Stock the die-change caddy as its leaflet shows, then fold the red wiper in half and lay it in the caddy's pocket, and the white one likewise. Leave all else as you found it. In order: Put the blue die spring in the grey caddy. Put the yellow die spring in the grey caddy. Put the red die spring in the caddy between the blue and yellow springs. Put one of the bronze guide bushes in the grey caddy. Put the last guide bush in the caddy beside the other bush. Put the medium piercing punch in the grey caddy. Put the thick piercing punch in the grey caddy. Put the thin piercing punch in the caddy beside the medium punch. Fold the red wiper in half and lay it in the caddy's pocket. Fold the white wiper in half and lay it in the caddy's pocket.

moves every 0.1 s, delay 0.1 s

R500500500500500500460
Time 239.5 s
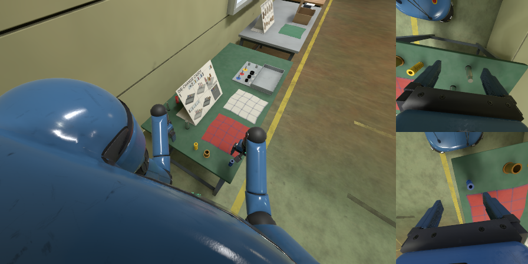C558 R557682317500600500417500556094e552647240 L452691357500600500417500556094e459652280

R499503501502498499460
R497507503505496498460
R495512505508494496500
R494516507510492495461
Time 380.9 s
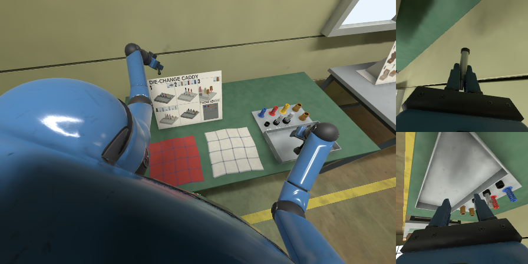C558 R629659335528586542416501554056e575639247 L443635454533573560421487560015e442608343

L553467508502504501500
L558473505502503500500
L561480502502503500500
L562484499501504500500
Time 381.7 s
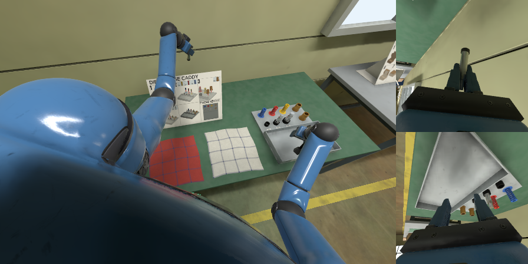C558 R629659335528586542416501554056e574639247 L493615456539570560428483567015e466604347

L562501485499504499500
L561504482499504498500
L560507480499504498500
L560509478499504498500
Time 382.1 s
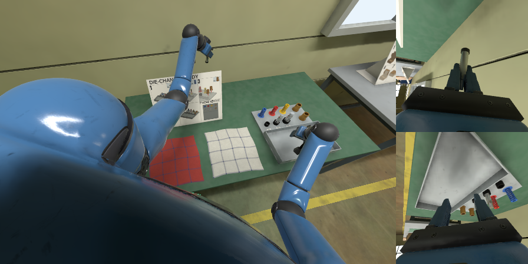C558 R629659335528586542416501554056e574639247 L521616450544570556432486572015e478605345

L559511476498504499500
L557512473498504499500
L555514471498505499500
L554516469498505499500
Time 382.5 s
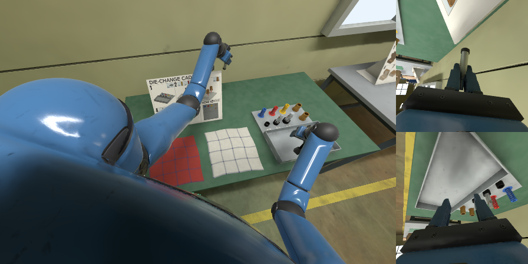C558 R629659335528586542416501554056e575639247 L547621440549570551436489576015e490608340

L553517468498504498500
L551518466498504499500
L549520464498504499500
L547521462498504499500
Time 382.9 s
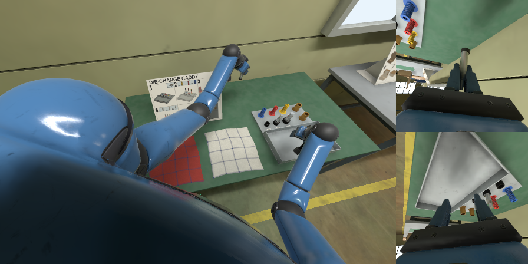C558 R629659335528586542416501554056e575639247 L570629426553571546441492580015e500611333

L545522460498505499500
L542524459498505500500
L540525458498504500500
L538527457497504500500
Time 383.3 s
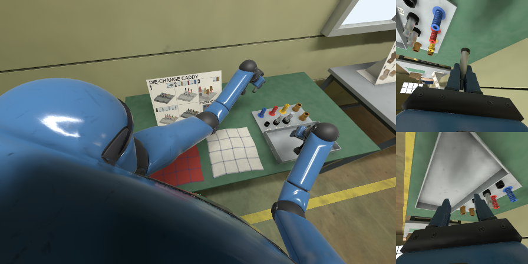C558 R629659335528586542416501554056e574639248 L590639408557572540446495584015e508615324

L536529455497505499500
L533530455498505500500
L529532456498504500500
L522529465498504500500
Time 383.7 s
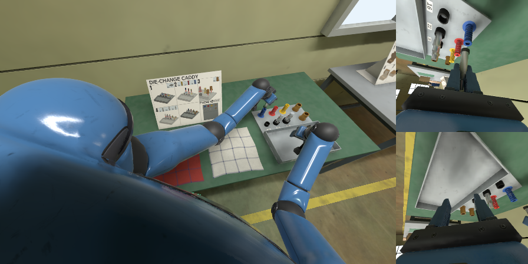C558 R629659335528586542416501554056e574639248 L606653389559574533452499588015e513618315

L515527475
L508524486
L502521494500501500500
L500514498
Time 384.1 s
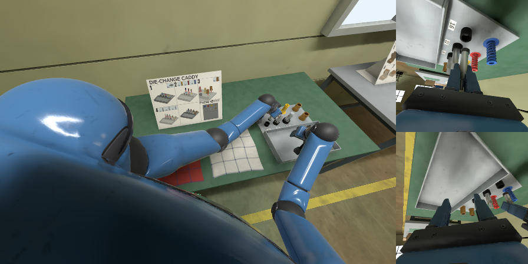C558 R629659335528586542416501554056e574639248 L613665377560574530455500589015e515620310

L500508499
L500503499
L500501499
hold
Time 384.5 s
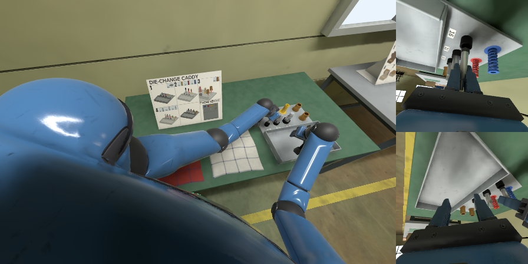C558 R629659335528586542416501554056e574639247 L614670377560574529456500590015e516620310

L499500500
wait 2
L500499500
hold
L500500500
L499504499
